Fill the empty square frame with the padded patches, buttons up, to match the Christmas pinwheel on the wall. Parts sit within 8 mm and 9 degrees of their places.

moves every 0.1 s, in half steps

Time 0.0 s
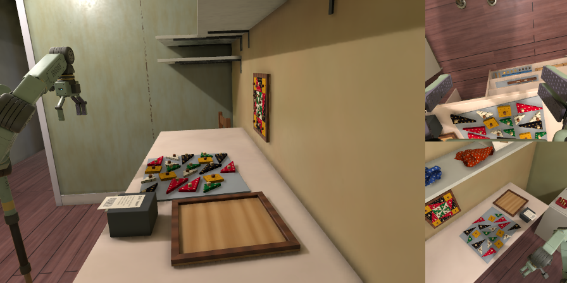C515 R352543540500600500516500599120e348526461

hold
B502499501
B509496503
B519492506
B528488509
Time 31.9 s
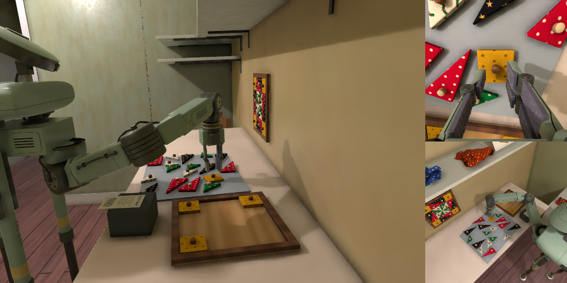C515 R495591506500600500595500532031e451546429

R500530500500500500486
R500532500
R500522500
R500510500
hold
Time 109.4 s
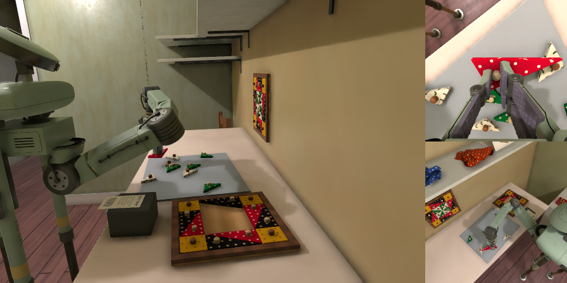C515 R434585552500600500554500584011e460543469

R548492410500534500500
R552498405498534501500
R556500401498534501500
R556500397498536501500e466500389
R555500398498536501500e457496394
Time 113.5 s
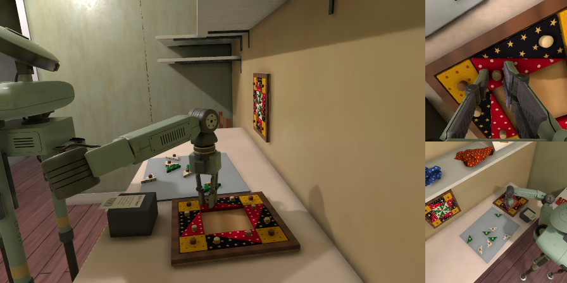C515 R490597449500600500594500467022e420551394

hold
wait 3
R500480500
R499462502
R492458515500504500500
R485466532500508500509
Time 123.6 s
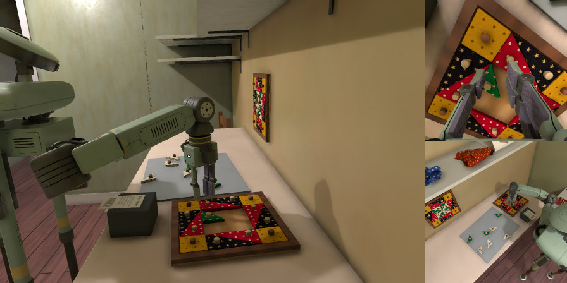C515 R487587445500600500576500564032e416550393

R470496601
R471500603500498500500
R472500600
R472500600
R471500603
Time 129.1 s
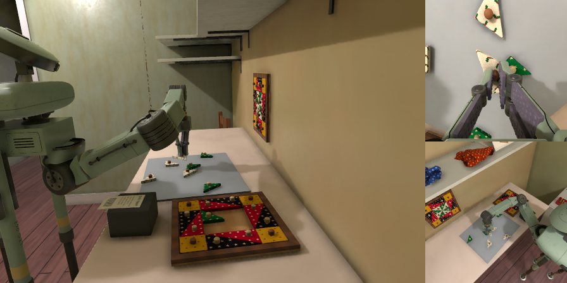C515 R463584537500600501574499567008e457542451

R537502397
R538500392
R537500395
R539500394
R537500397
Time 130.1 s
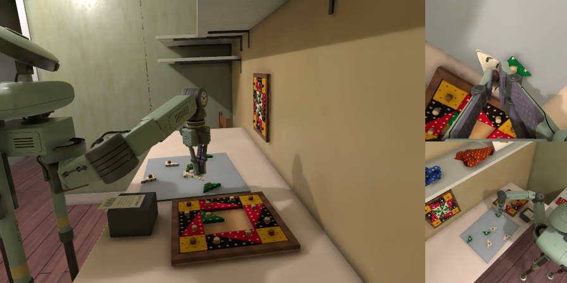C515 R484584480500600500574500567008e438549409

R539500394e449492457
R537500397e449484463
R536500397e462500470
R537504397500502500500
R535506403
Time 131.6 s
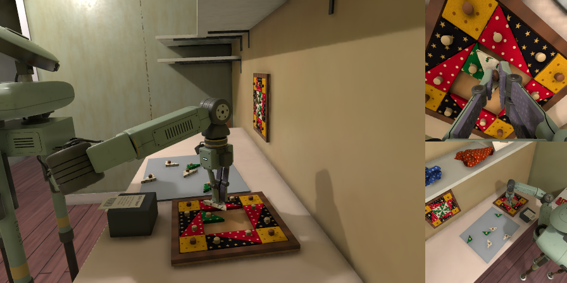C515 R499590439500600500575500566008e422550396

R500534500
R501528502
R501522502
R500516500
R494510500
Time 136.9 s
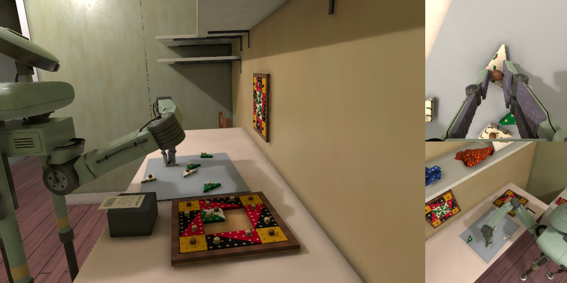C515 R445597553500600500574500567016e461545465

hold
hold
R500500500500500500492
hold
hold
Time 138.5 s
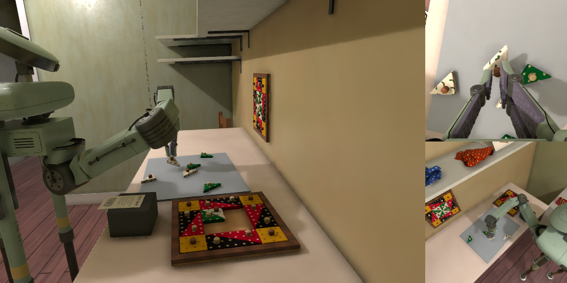C515 R451584537500600500588499547011e456540448

R538500392500532500500
R540500392500532500500
R532500413498526501500
R516500455498514501500
hold
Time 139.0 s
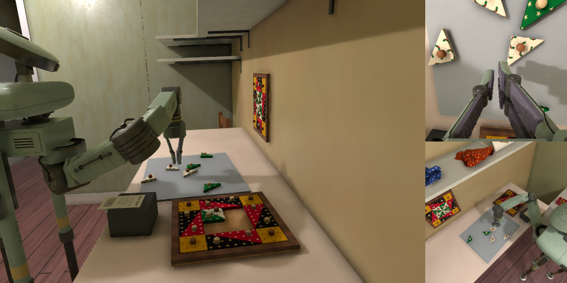C515 R460584513500600501597500524006e448543426

R499500504498500501500
hold
R500500500
R498504507500498500526
R489514526500496500500
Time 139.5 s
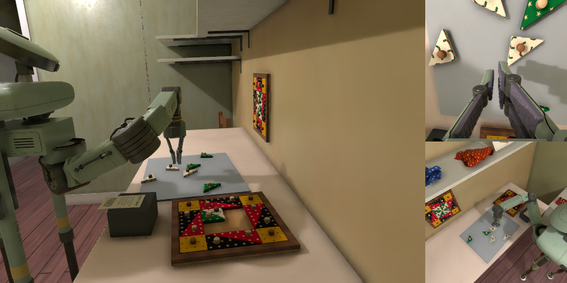C515 R459584514500600500597500525007e448543427

R480522552500492500500
R472516573500490500500
R469504583500490500500
R468498581500490500500
R470498574502488499500e529510575
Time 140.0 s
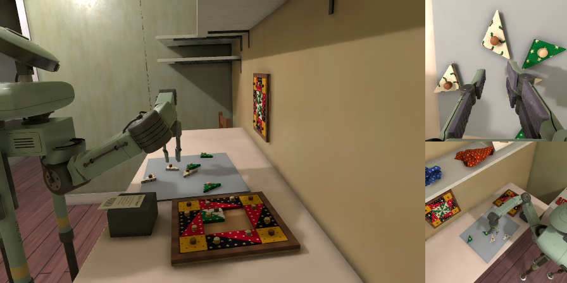C515 R452587532500600499594500533032e454540443

R479500554502490499500e529528560
R486502536500492500500e519520540
R493500519
R497500505500498500500
hold
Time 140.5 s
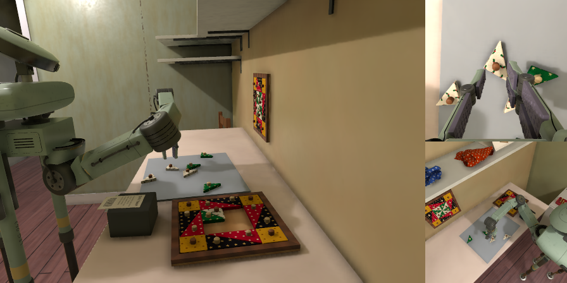C515 R449587541500600499592500538032e458543453

hold
R499528498502496499500
R498554499502492499483
R498550499
R498528501
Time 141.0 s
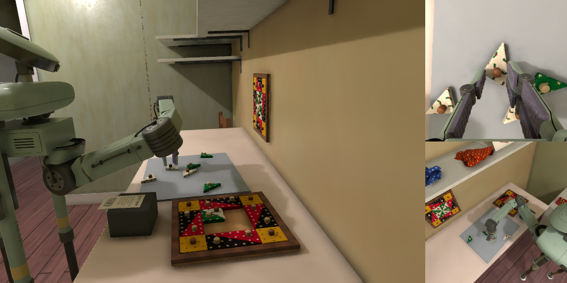C515 R448595541500600500591500542032e460547452

R500510500
R500504500
hold
R500500500500500500479
hold
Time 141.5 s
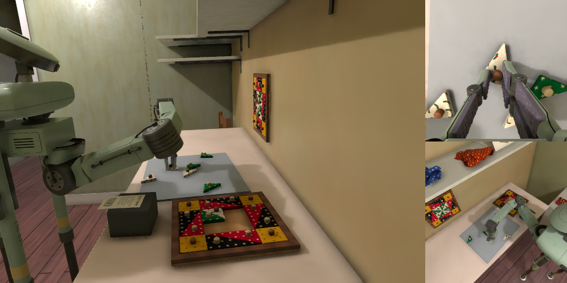C515 R448597541500600500591500542014e460548452

hold
hold
hold
hold
R500474500
R501450498
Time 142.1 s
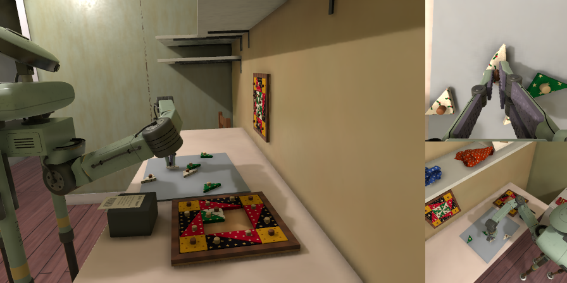C515 R449593541500600500591500542008e460547452

R505446484500508500500
R512456465500516500500
R522470441500524500500
R529482422498528501500
R534492406499528502500
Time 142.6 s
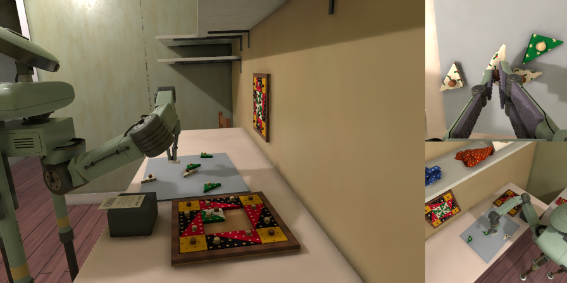C515 R453585529500600500596500527008e455543441

R536498399501528502500
R539500394500528500500
R540500392498530499500
R541500394498530501500
R541500394498530501500
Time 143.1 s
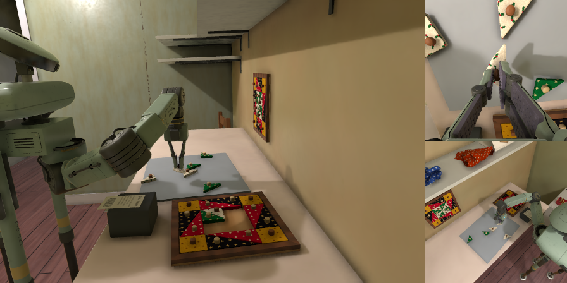C515 R464584498500600501600500497008e443548416

R540500392500528500500e437504429
R539502394498528501500e428486436
R539500394498528501500e433492445
R541500394499528498500
R541502394499528498500
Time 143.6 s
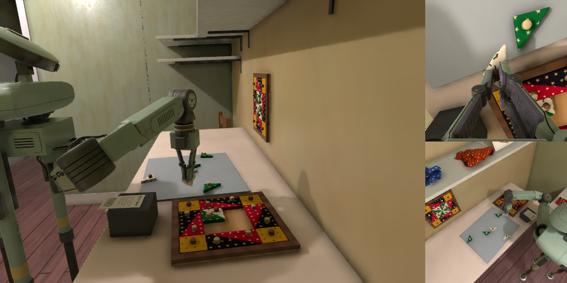C515 R475584470500600501596500472008e427549400

R540500392498530501500
R539500394498530501500e444480475
R539500396498528501500e449474482
R539500394498528499500e462490484
R539504396499528498500
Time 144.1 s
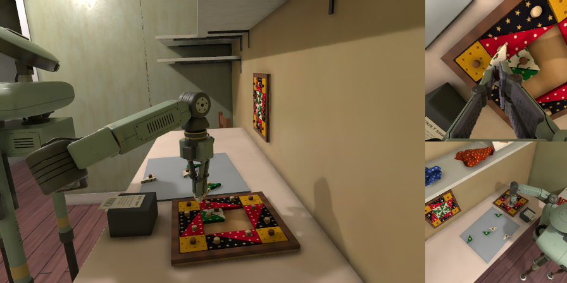C515 R486585441500600501585501447008e414547393

R537506401499530498500
R532510413498528501500
R526516434498528501500
R519520452498526499500
R511512476498516499500
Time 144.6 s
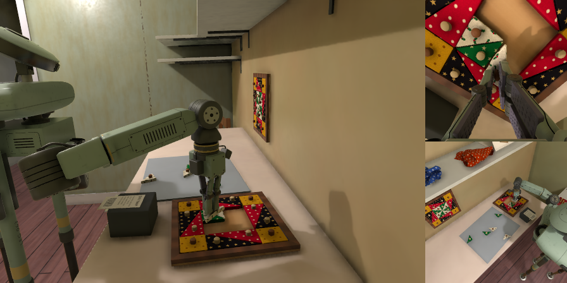C515 R492588422500600500569500428008e411549390

hold
R501500502500502500500
hold
hold
R500514500
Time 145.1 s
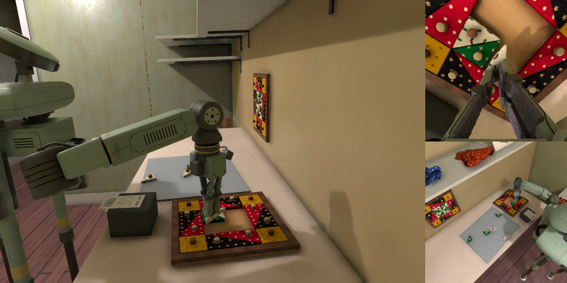C515 R493589422500600500568500427008e411549390

R501528502
R500532500
R500526500
R500522500499500498500
R500516500
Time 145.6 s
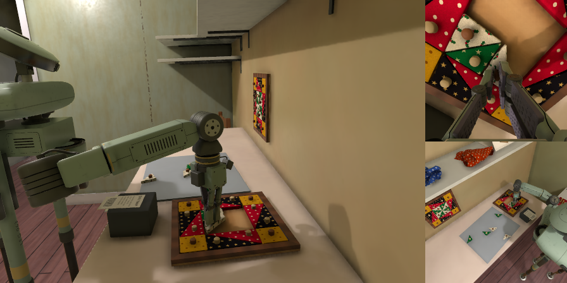C515 R493596422500600500568500427008e411553389

R496510501
R495506504
R497502503
hold
hold
R500500500500500500515
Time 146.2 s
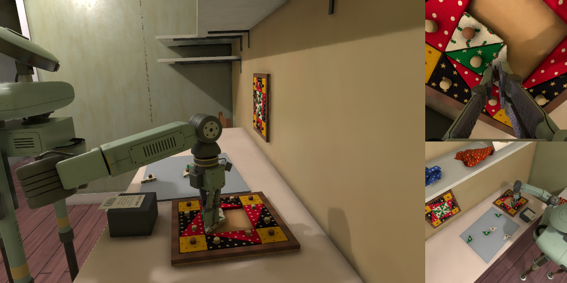C515 R492597423500600500568500427008e410553389

hold
hold
hold
hold
hold
hold
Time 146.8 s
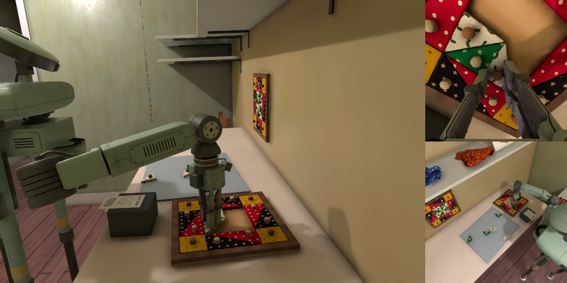C515 R492597423500600500568500427023e410553389

hold
R500480500
R499462504
R499458517500502500500
R498468536501504502509
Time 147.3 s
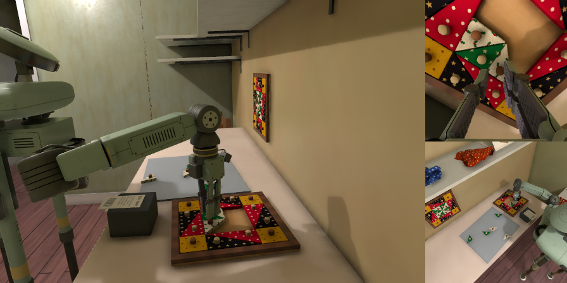C515 R492590425500600500567500426023e411550390

R500476561500506500500
R500484582500506500500
R499492601500506500500
R499498607500508500500
R498502609500508500500
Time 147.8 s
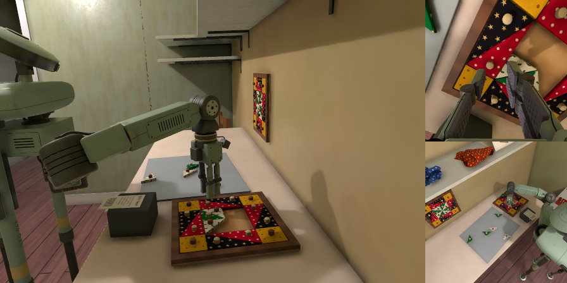C515 R492587447500600500563499422032e419545396

R498500609502506499500
R500502611502506499500
R500502609501506502500
R498506603501506502500e556502548
R499510592502508499500e556520539
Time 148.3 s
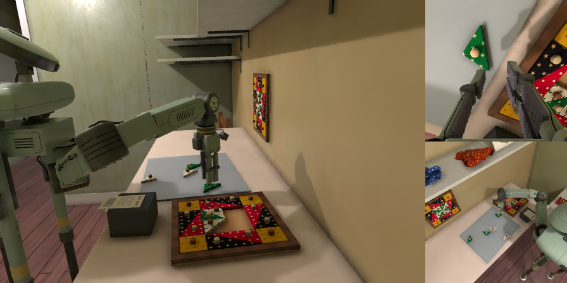C515 R491588476499600499558500419032e433541409

R500514569502508499500e543518531
R499516552502506499500
R500512527
hold
hold
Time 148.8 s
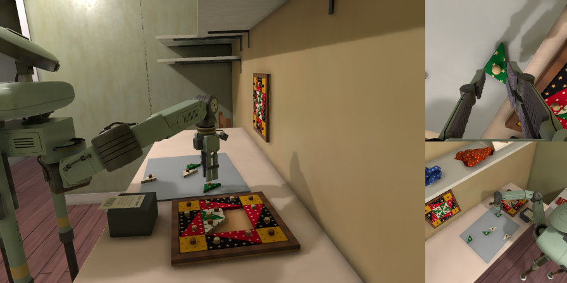C515 R491591487500600500554500416032e440544414

R499500498500500500500
R500502500
R498516501
R498528501500500500483
R500530500
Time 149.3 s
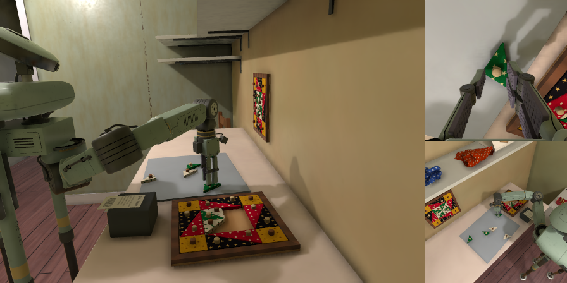C515 R491594487500600500554500416032e440545414

R500522500
hold
R500502500
R500500500500500500493
hold
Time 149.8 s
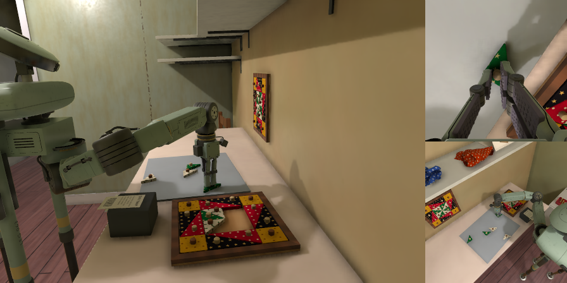C515 R491597487500600500554500416009e440546413

hold
hold
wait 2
R500474500
R501450498
R504446486500498500500
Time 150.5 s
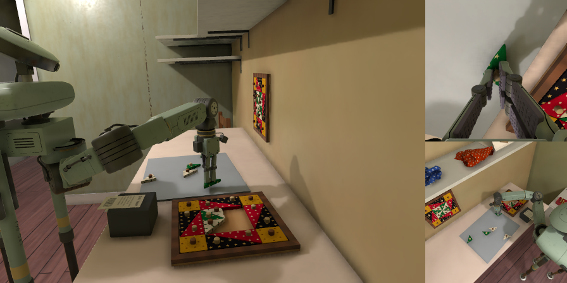C515 R491592487500600500554500416008e439544414

R511458467500496500500
R519470444500494500500
R525480425500494500500
R530492412500494500500
R531498403500494500500
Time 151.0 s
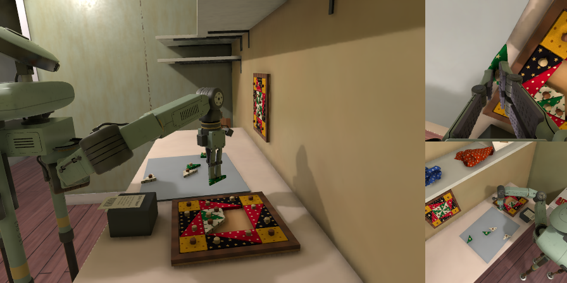C515 R496584471500600500558500419008e434544408

R532502398500492500500
R533504402498492501500
R530508407498494499500
R527510417499494498500
R521516433500492500500
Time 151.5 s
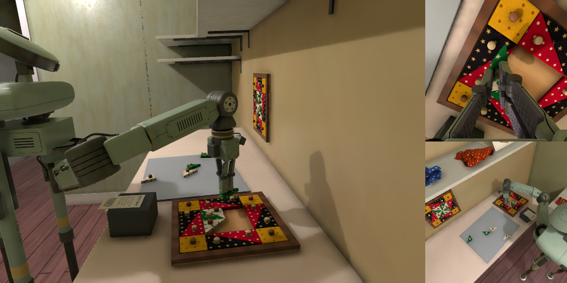C515 R504586446500600501564500423008e429548402

R516518455498492501500
R509514476
hold
hold
hold
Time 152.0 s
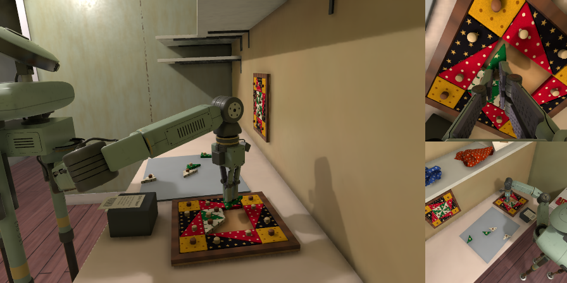C515 R506588440500600500566500425008e429550400

hold
R500514500
R500528500
R502532499
R500528500
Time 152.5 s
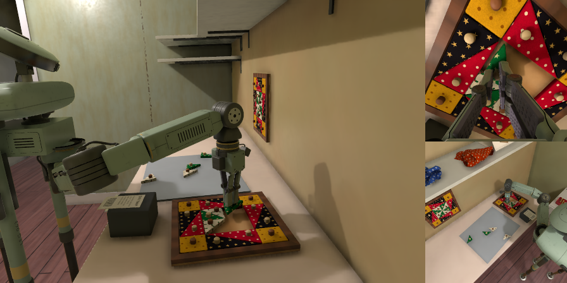C515 R507593440500600500566500425008e428552400

R500522500
R501516502
R499510504
R495506506
hold
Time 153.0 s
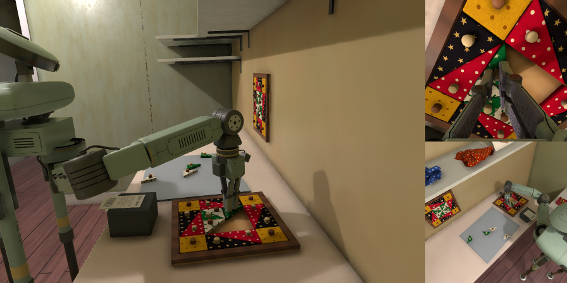C515 R506597441500600500566500425008e428554399

hold
hold
R500500500500500500515
hold
hold
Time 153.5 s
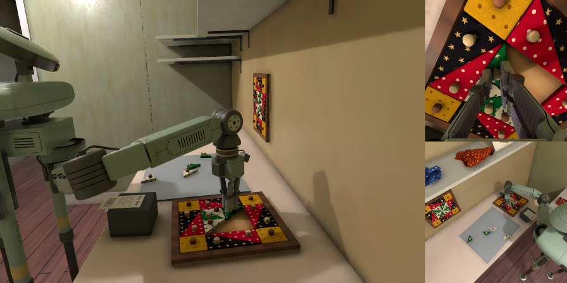C515 R506597441500600500566500425016e428554399

hold
hold
hold
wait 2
R500480500
R497462503
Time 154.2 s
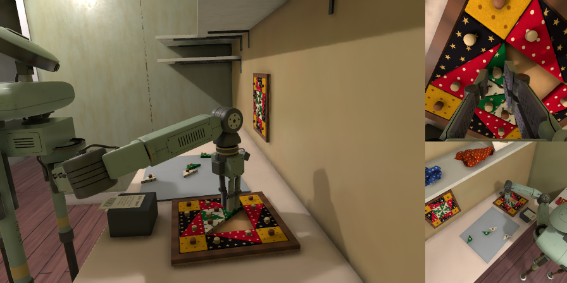C515 R506594441500600500566500425023e428553399

R488458514500498500500
R475468527500494500509
R457478543500492500500
R440484558500492500500
R427492570500492500500
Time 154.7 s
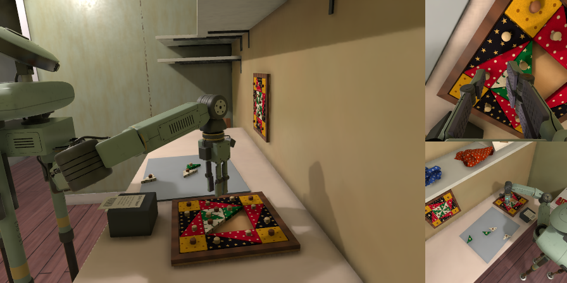C515 R495587451501600500570499429032e426549399

R421498578501490502500
R418502581501490502500
R420502581502490501500
R418500581502490501500
R418500579501490502500
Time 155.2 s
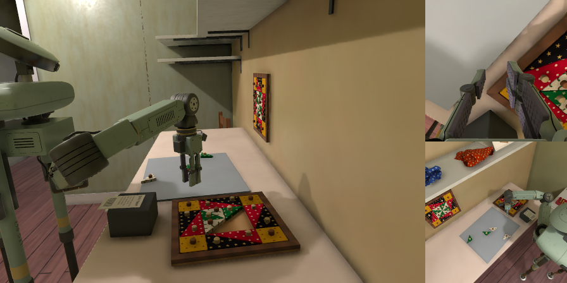C515 R476587470501600500576499435032e423545399

R416500582501490502500
R420500581502492501500
R420500581502492501500
R418500581501490502500e542496535
R420500581501490502500e557508543
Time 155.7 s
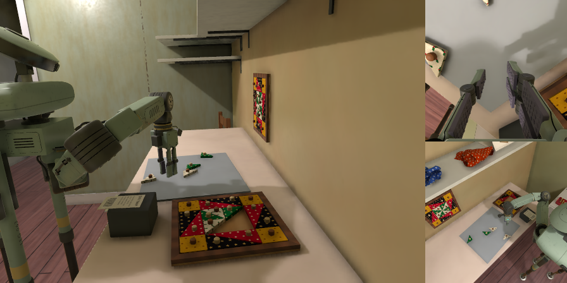C515 R454587491501600499581499442032e429540406

R422504580502490501500e556502552
R423506576502490501500e560506559
R431510569501490502500e556504560
R447514554501490502500e541498552
R464516538501492502500e533506540
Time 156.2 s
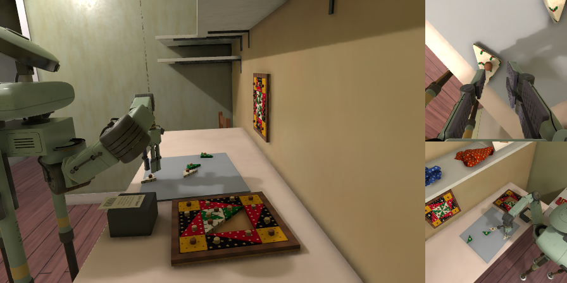C515 R434590511501600499587499450032e443540421

R481510520e523514522
R495506506502498501500
R500500500
hold
R500500500500500500500
hold
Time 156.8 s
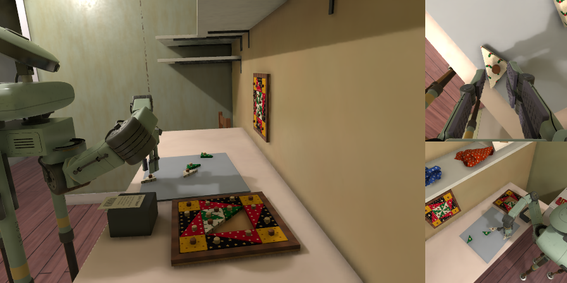C515 R433591512500600500587500451032e446542423

R500508500
R502524499
R502532499500500500483
R502526499
R500514500
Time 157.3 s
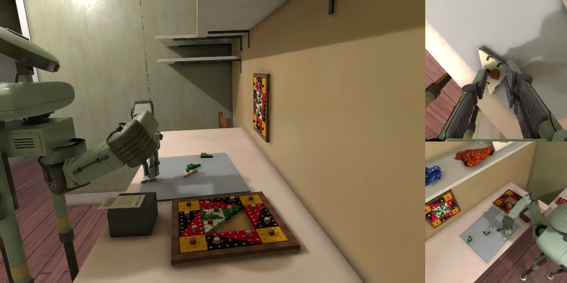C515 R433596512500600500587500451028e446544423

R500506500
hold
R500500500
R500498500500500500493
hold
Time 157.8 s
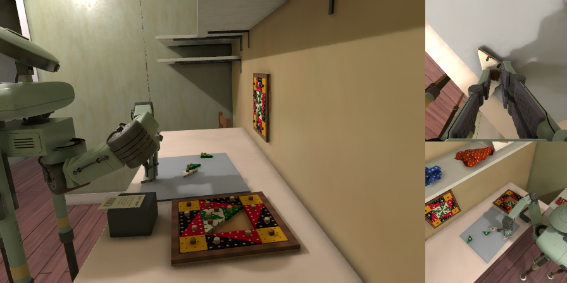C515 R433597512500600500587500451013e446544423

R500500500
hold
hold
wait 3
R500474500
R502450499
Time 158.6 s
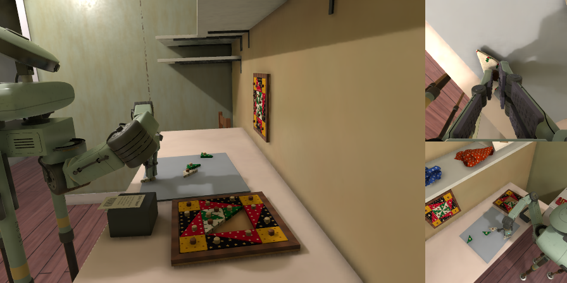C515 R433595512500600500587500451008e446544423

R511446488500502500500
R526458475500506500500
R543472457500508500500
R558482443498508501500
R569492431498508501500
